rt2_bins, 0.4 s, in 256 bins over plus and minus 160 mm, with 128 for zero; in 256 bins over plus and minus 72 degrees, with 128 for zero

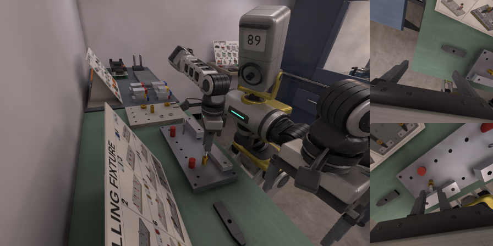R 317 86 86, 0 0 -100, -43 -90 0, 28. L 336 391 154, 0 0 -100, 0 -100 0, 110. Base. Camera 632 474 449, -43 -75 -50, -88 47 6

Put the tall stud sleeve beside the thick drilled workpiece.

0 133 70 149 128 128 128 190 128 128 128 128 128 128 0 128 128 128
